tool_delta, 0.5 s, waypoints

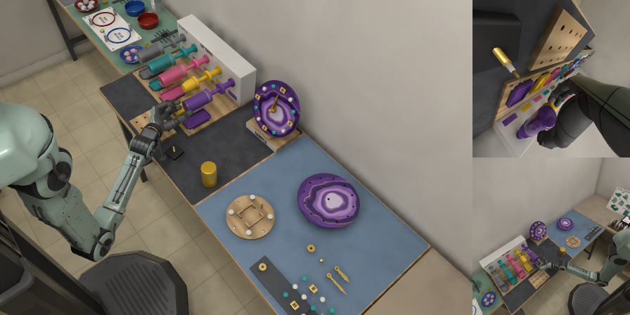R -193 1094 979, 79 3 62, -59 34 73, 70, tips 20 11 148, 31 100 150, 8 101 149, -13 48 80. Base. Camera 1210, 1 82 57, 100 -1 0

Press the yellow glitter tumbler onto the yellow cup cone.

R519384455510558525501t499500500i500500500m500500500r500500500 B500500500
